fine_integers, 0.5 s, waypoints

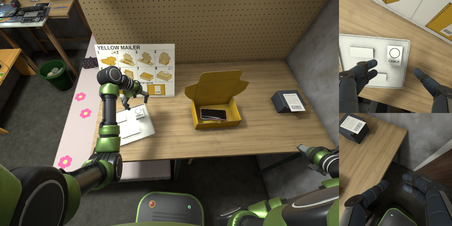R 320 -517 192, 31 -38 -87, -78 -63 0, 30, tips 0 -24 145, 12 22 146, -12 23 146. L 575 209 112, -1 -1 -100, 42 -91 0, 75, tips 0 47 145, 12 -46 146, -12 -45 147. Base. Camera 101 5 829, 51 4 -86, 7 -100 0
31950,-51749,19228,25623,-12266,6706,2952,0,-2400,14515,1152,2249,14629,-1151,2273,14624,57471,20935,11217,30595,6813,-148,7484,0,4653,14494,1152,-4556,14648,-1151,-4527,14654,0,0,0

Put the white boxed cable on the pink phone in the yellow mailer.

31955,-51793,19199,25629,-12273,6692,2960,0,-2405,14512,1151,2257,14623,-1151,2281,14619,57587,21360,9909,30641,6901,-55,7313,0,4365,14494,1152,-4321,14648,-1151,-4278,14655,-17,20,2
